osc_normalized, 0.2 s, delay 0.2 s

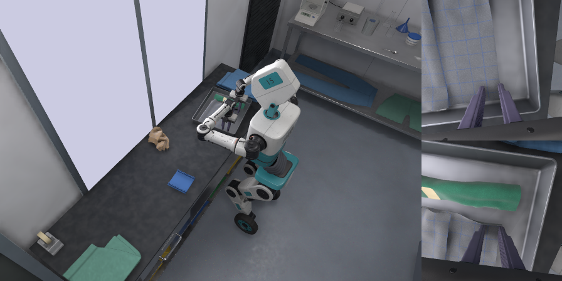R 416 -236 19, 1 0 -100, -98 -20 -1, 28. L 372 -21 21, 1 0 -100, -98 -21 -1, 28. Base. Camera -290 1231 1639, 33 -53 -78, -81 -58 6

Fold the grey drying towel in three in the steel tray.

[-0.002, -0.001, -0.014, 0.000, 0.000, 0.000, 0.56, 0.000, 0.000, -0.013, 0.000, 0.000, 0.000, 0.56, 0.000, 0.000, 0.000]
